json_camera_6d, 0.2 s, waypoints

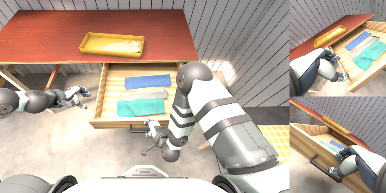R 7 160 689, -41 28 87, -4 -96 28, 32, tips 13 17 104, 18 61 105, 3 62 106, -11 62 102. L -252 19 603, 37 50 79, 0 84 -54, 50, tips 13 -8 105, 18 -70 105, 3 -71 105, -11 -71 102. Base. Head 0 58. Camera 1509, 0 -53 -85
{"right": {"position": [0.007, 0.160, 0.689], "rotation": [-0.913, -0.076, -0.401, -0.045, -0.958, 0.284], "gripper": 0.032, "thumb": [0.013, 0.017, 0.104], "index": [0.018, 0.061, 0.105], "middle": [0.003, 0.062, 0.106], "ring": [-0.011, 0.062, 0.102]}, "left": {"position": [-0.252, 0.019, 0.603], "rotation": [0.930, -0.201, -0.308, 0.005, 0.844, -0.537], "gripper": 0.050, "thumb": [0.013, -0.008, 0.105], "index": [0.018, -0.070, 0.105], "middle": [0.003, -0.071, 0.105], "ring": [-0.011, -0.071, 0.102]}, "base": [0.000, 0.000, 0.000], "head": [-0.001, 1.011]}

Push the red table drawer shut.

{"right": {"position": [0.005, 0.174, 0.703], "rotation": [-0.910, -0.072, -0.409, -0.043, -0.964, 0.264], "gripper": 0.032, "thumb": [0.013, 0.017, 0.104], "index": [0.018, 0.061, 0.105], "middle": [0.003, 0.061, 0.105], "ring": [-0.010, 0.062, 0.102]}, "left": {"position": [-0.254, 0.026, 0.601], "rotation": [0.931, -0.192, -0.311, 0.000, 0.852, -0.524], "gripper": 0.050, "thumb": [0.013, -0.008, 0.105], "index": [0.018, -0.071, 0.105], "middle": [0.003, -0.071, 0.105], "ring": [-0.011, -0.071, 0.102]}, "base": [0.000, 0.000, 0.000], "head": [-0.001, 1.011]}
